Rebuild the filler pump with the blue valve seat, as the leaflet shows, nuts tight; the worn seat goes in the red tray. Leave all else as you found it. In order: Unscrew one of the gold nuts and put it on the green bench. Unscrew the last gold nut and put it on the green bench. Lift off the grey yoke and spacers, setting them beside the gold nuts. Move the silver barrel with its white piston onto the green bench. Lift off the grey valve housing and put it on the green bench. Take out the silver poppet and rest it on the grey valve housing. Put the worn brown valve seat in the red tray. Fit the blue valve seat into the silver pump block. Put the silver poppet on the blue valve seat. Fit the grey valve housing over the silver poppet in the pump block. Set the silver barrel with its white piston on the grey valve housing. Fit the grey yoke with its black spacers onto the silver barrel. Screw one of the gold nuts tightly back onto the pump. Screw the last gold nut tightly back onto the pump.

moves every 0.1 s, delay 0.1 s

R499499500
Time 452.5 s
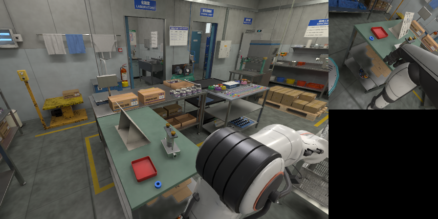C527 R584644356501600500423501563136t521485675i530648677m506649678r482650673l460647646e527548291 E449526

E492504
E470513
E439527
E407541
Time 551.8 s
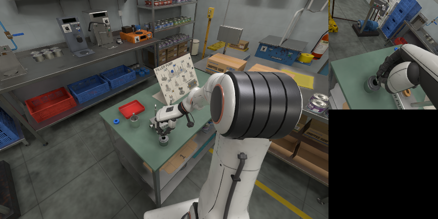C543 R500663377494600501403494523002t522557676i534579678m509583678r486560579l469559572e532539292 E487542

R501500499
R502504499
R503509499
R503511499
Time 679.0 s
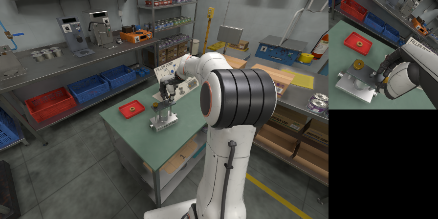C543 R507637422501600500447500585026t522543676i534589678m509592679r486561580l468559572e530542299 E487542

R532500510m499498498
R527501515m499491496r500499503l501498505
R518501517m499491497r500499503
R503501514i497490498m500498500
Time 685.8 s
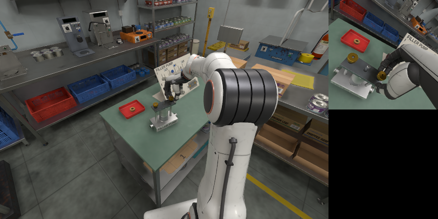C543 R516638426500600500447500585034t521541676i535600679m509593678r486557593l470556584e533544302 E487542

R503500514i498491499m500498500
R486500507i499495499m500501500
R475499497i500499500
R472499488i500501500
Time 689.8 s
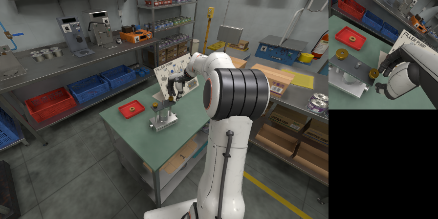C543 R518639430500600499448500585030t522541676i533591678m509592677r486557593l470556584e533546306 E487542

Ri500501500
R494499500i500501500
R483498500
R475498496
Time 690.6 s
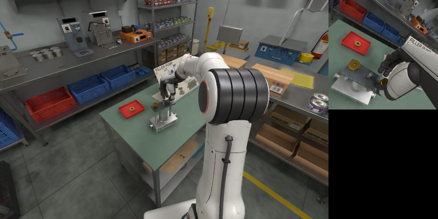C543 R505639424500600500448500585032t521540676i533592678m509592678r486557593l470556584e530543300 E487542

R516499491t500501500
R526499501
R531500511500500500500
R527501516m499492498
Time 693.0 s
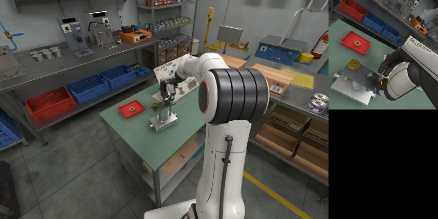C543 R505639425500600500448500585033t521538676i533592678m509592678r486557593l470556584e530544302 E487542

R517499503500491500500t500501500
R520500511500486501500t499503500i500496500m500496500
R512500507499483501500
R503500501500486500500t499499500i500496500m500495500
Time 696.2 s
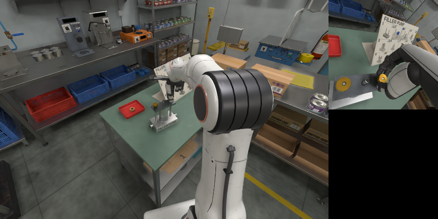C543 R510639427500600500508500600020t518544676i534582677m510588678r486561580l469559572e526541296 E487542

R503499499500506500500t515546480
R503499499500506499500
R501499499500499500500
hold
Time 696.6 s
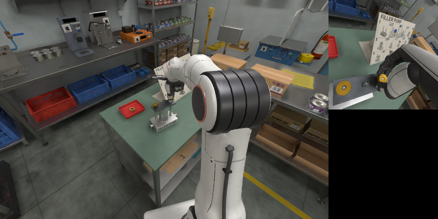C543 R510639427500600500512499599020t520544676i534582677m510588678r486561580l469559572e526541296 E487542

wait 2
Rt514547479
Rt511538486i496484494m498479491
Rt504515496i499494498m499492497
R501498499t500499500i500501500m501500500
Rt500499500i500501500m501501500
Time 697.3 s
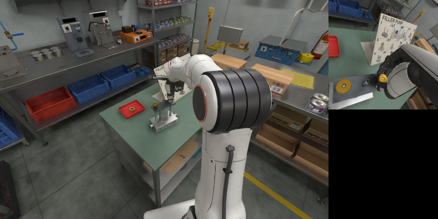C543 R510639427500600500510500599021t520543676i534583677m509589678r486561580l469559572e526541296 E487542

Rt501499500i500502500m500502500
Rt501499500i500502500m500502500
Rt501496500i500506500m500505500r500499501l500499501
Rt501491500i500514500m500510500r500497504l501497504
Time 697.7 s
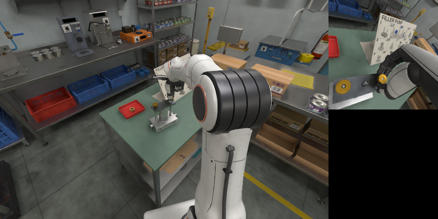C543 R510639427500600500511500599029t521540676i534587677m510592678r486561580l469559573e526541296 E487542

R501497499t501498500i499507500m499502500r500498504l501496505
R501487499t500496500i499507500m499504500r500498509l501498507
R501476497t500494500i500508500m500507500
R502468488t500487500i500514500m500514499r500500505l501500503
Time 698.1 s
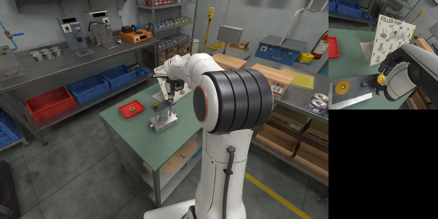C543 R510634426500600501511499599045t521533676i534599678m509600678r486558589l469556580e526540294 E487542

R503468476t500484500i500517500m500517499r500500503l501500502
R504475463t500487500i500513500m500512500r500500503l500500503
R506486454
R507493451r500499502l500500502
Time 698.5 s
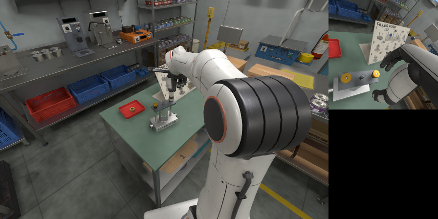C543 R511624415500600501511499599077t521518676i534615678m509616678r486558592l469555583e528537284 E487542

R506494452m500501500
R505495461l501500501
R504496472
R502498485
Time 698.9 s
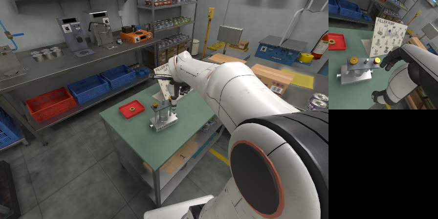C543 R514621397500600502511498599080t521516676i534616678m509617678r486557594l470555584e531535265 E487542

hold
hold
hold
R501500499
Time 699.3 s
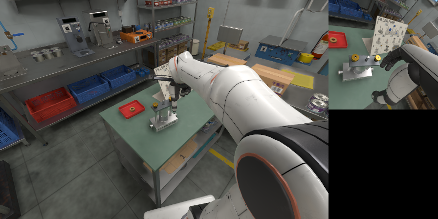C543 R514621395500600501511500599080t521516676i534617678m509617678r486557594l470555585e531535261 E487542

hold
hold
hold
hold
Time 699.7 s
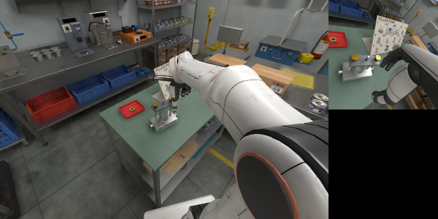C543 R514621395500600500511500599080t521516676i534617678m509617678r486557594l470555585e531535261 E487542

hold
hold
hold
hold
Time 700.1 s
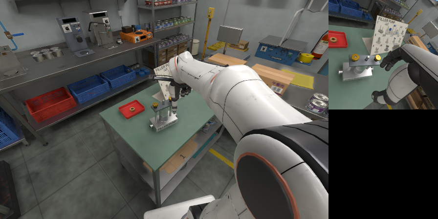C543 R514621395500600500511500599080t521516676i534617678m509617678r486557594l470555585e531535261 E487542

done
